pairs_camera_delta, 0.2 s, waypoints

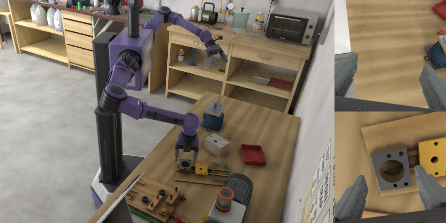R 84 219 1278, -7 85 53, 99 12 -6, 72. L 349 -318 1792, 47 87 -13, -75 31 -59, 94. Base. Camera 934, 6 -85 -53

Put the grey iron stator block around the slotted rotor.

R: position x=+1 y=+1 z=+1 rotation rx=+0.0 ry=+0.3 rz=-0.2 | L: position x=+0 y=+0 z=+0 | base forward=+0 left=+0 turn_left=+0.0
